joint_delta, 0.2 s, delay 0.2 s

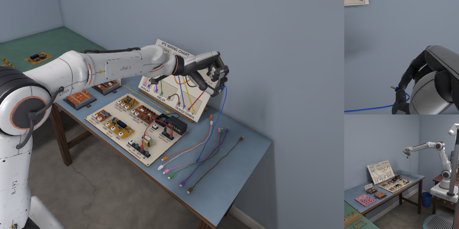R joints -5 15 92 -101 45 35, 794 -129 1224, 29 -80 -53, 94 13 32, 0, tips 25 54 155, 27 77 157, 9 64 89, -15 61 79, -32 60 72. Torso joints 502. Base. Camera 89 -397 1719, 62 42 -66, 63 -77 11

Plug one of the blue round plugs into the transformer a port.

R424447645380549574501t504527483i504476484m500500500r500500500l501500500 B500500500
